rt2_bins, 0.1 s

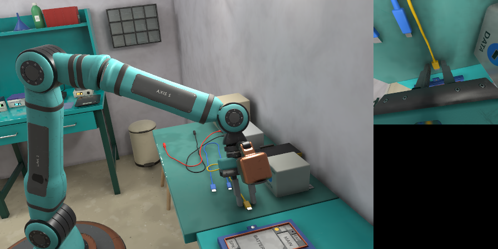R 683 -356 16, -2 -43 -90, 100 -6 0, 27. Camera 430 -987 529, 17 91 -38, 97 -22 -10

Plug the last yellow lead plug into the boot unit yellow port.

0 128 128 128 128 128 128 254
